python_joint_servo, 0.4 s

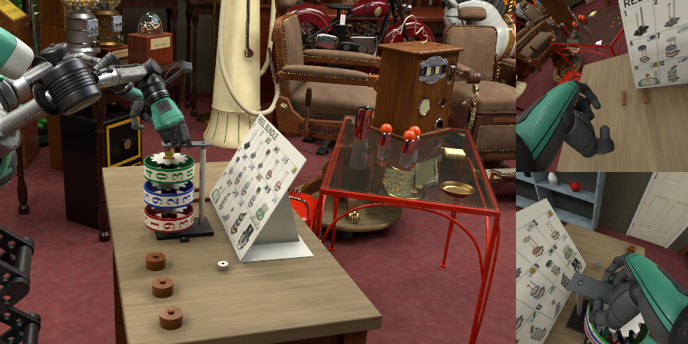R joints 136 19 -113 89 87 -105 157, 575 -123 241, 42 -1 -91, -1 -100 0, 18, tips 17 23 108, 18 67 109, 6 45 63, -10 43 56, -22 42 51. L joints 123 50 -93 120 72 -90 98, 502 128 211, 8 -15 -99, -90 -43 0, 18, tips 17 -23 107, 17 -70 108, 6 -43 74, -10 -41 66, -21 -39 59. Torso joints 206. Base. Camera 308 -1595 736, 28 89 -35, 96 -28 5
right.servo_j([2.372, 0.330, -1.980, 1.552, 1.514, -1.836, 2.737])
right.gripper.move(0.018)
right.move_thumb(0.017, 0.023, 0.108)
right.move_index(0.018, 0.067, 0.109)
right.move_middle(0.006, 0.045, 0.063)
right.move_ring(-0.010, 0.043, 0.056)
right.move_little(-0.022, 0.042, 0.051)
left.servo_j([2.141, 0.869, -1.622, 2.100, 1.257, -1.573, 1.710])
left.gripper.move(0.018)
left.move_thumb(0.017, -0.023, 0.107)
left.move_index(0.017, -0.070, 0.108)
left.move_middle(0.006, -0.043, 0.074)
left.move_ring(-0.010, -0.041, 0.066)
left.move_little(-0.021, -0.039, 0.059)
torso.move(0.206)
base.move(0.000, 0.000, 0.000)

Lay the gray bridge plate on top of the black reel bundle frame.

right.servo_j([2.356, 0.334, -1.985, 1.567, 1.503, -1.827, 2.756])
right.gripper.move(0.003)
right.move_thumb(0.017, 0.034, 0.102)
right.move_index(0.020, 0.052, 0.101)
left.gripper.move(0.019)
left.move_index(0.017, -0.071, 0.108)
